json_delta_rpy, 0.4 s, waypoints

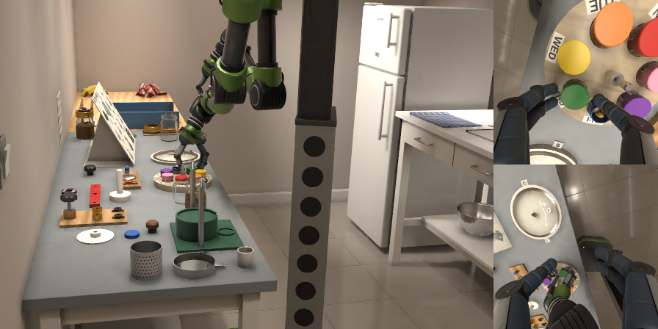R 277 -418 262, 0 0 -100, -98 -18 0, 56, tips 0 -37 145, 12 36 147, -12 36 146. L 319 -224 47, 0 0 -100, 77 64 0, 52, tips 0 35 146, 12 -34 147, -12 -34 146. Base. Camera -129 1826 665, 12 -95 -28, -99 -13 3

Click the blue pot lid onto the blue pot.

{"right": {"position": {"x": -0.1, "y": -0.2, "z": -0.2}, "thumb": {"thumb_x": 0.0, "thumb_y": 0.7, "thumb_z": 0.3}, "index": {"index_x": 0.0, "index_y": 0.3, "index_z": 0.0}, "middle": {"middle_x": 0.0, "middle_y": -0.3, "middle_z": 0.8}}, "left": {"position": {"x": 11.1, "y": 43.8, "z": 61.9}, "rotation": {"roll": -0.1, "pitch": 0.1, "yaw": 0.4}, "grip": 0.46, "thumb": {"thumb_x": 0.0, "thumb_y": 3.0, "thumb_z": 0.0}, "index": {"index_x": 0.0, "index_y": -3.0, "index_z": 0.0}, "middle": {"middle_x": 0.0, "middle_y": -3.0, "middle_z": 0.0}}, "base": {"forward": -0.1, "left": 0.0, "turn_left": 0.0}}
